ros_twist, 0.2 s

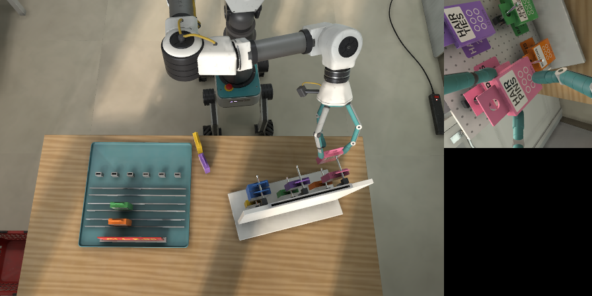R 648 158 256, 66 1 -75, -50 76 -42, 54, tips 0 -37 199, 23 13 198, -32 19 199. Base. Camera 890 -165 1139, -30 3 -95, 10 100 0

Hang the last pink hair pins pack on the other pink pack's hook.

twist: {linear: {x: 0.061, y: 0.003, z: 0.004}, angular: {x: 0.01, y: 0.05, z: -0.04}}
gripper: {position: 0.039}
thumb: {thumb_x: 0.000, thumb_y: 0.000, thumb_z: 0.000}
index: {index_x: 0.000, index_y: 0.000, index_z: 0.000}
middle: {middle_x: 0.000, middle_y: 0.000, middle_z: 0.000}
cmd_vel: {linear: {x: 0.000, y: 0.000}, angular: {z: 0.00}}
